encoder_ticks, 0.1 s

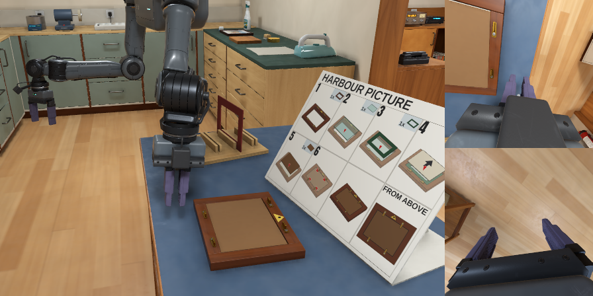R joints 4 -3 5 95 18 -95 122, 461 -269 790, 7 9 -99, 57 -82 -4, 94. L joints 19 26 73 78 -16 -103 16, 274 770 921, 14 6 -99, 96 -25 13, 16. Torso joints 471. Base. Camera 495 1423 1319, -41 -82 -39, -89 45 0
2090,2009,2110,3128,2256,964,3436,94,2264,2348,2875,2932,1867,873,2234,16,471,0,0,2048

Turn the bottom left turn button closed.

2091,2010,2109,3128,2256,964,3436,94,2217,2380,2882,2893,1866,849,2222,16,471,0,0,2048
